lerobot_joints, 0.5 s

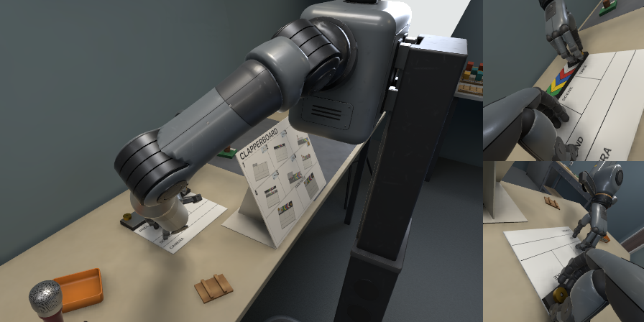R joints 58 17 -105 28 -28 57 62, 532 -31 36, -1 1 -100, -35 94 1, 34, tips 17 22 124, 26 72 124, 6 72 125, -13 40 66. L joints 33 58 -91 93 -12 -20 84, 458 170 20, 0 0 -100, -85 53 0, 37, tips 17 -20 123, 26 -73 124, 6 -73 125, -13 -40 66. Torso joints 854. Base. Camera -115 779 711, 41 -77 -49, -87 -49 4
{"right_j1.pos": 57.6, "right_j2.pos": 17.2, "right_j3.pos": -104.8, "right_j4.pos": 28.3, "right_j5.pos": -28.2, "right_j6.pos": 56.7, "right_j7.pos": 61.5, "right_grip.pos": 35, "right_thumb_x.pos": 17.0, "right_thumb_y.pos": 21.6, "right_thumb_z.pos": 123.8, "right_index_x.pos": 25.8, "right_index_y.pos": 71.8, "right_index_z.pos": 124.4, "right_middle_x.pos": 5.6, "right_middle_y.pos": 71.9, "right_middle_z.pos": 124.6, "right_ring_x.pos": -13.1, "right_ring_y.pos": 39.9, "right_ring_z.pos": 66.2, "left_j1.pos": 33.4, "left_j2.pos": 58.3, "left_j3.pos": -91.0, "left_j4.pos": 93.1, "left_j5.pos": -12.3, "left_j6.pos": -19.6, "left_j7.pos": 84.1, "left_grip.pos": 39, "left_thumb_x.pos": 16.9, "left_thumb_y.pos": -19.7, "left_thumb_z.pos": 123.5, "left_index_x.pos": 25.9, "left_index_y.pos": -73.0, "left_index_z.pos": 124.5, "left_middle_x.pos": 5.6, "left_middle_y.pos": -73.3, "left_middle_z.pos": 124.5, "left_ring_x.pos": -13.1, "left_ring_y.pos": -40.1, "left_ring_z.pos": 66.3, "t1.pos": 853.7, "forward.pos": 0.0, "left.pos": 0.0, "turn_left.pos": 0.0}

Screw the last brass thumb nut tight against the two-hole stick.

{"right_j1.pos": 57.4, "right_j2.pos": 16.0, "right_j3.pos": -105.0, "right_j4.pos": 26.3, "right_j5.pos": -27.8, "right_j6.pos": 57.6, "right_j7.pos": 61.2, "right_grip.pos": 24, "right_thumb_x.pos": 17.1, "right_thumb_y.pos": 25.1, "right_thumb_z.pos": 123.8, "right_index_x.pos": 25.8, "right_index_y.pos": 68.5, "right_index_z.pos": 124.4, "right_middle_x.pos": 5.6, "right_middle_y.pos": 69.5, "right_middle_z.pos": 124.6, "right_ring_x.pos": -13.3, "right_ring_y.pos": 40.1, "right_ring_z.pos": 65.6, "left_j1.pos": 32.8, "left_j2.pos": 57.6, "left_j3.pos": -90.9, "left_j4.pos": 91.7, "left_j5.pos": -12.5, "left_j6.pos": -19.1, "left_j7.pos": 84.1, "left_grip.pos": 40, "left_thumb_x.pos": 16.9, "left_thumb_y.pos": -19.2, "left_thumb_z.pos": 123.7, "left_index_x.pos": 26.0, "left_index_y.pos": -73.7, "left_index_z.pos": 124.8, "left_middle_x.pos": 5.6, "left_middle_y.pos": -73.2, "left_middle_z.pos": 124.4, "left_ring_x.pos": -13.2, "left_ring_y.pos": -40.1, "left_ring_z.pos": 66.5, "t1.pos": 853.1, "forward.pos": 0.0, "left.pos": 0.0, "turn_left.pos": 0.0}
